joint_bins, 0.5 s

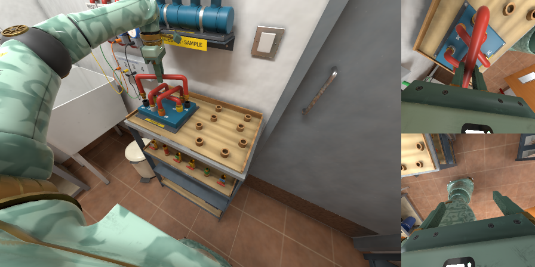R joints 147 49 -90 117 -94 134 -155, 320 -199 352, 0 0 -100, 0 -100 0, 110. L joints 115 49 -96 66 140 -123 -10, 578 404 191, 0 0 -100, -93 -36 0, 19. Torso joints 292. Camera 157 33 446, 61 28 -74, 42 -91 0

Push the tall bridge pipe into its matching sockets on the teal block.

128 128 128 128 128 128 128 255 127 128 128 128 128 128 128 0 128
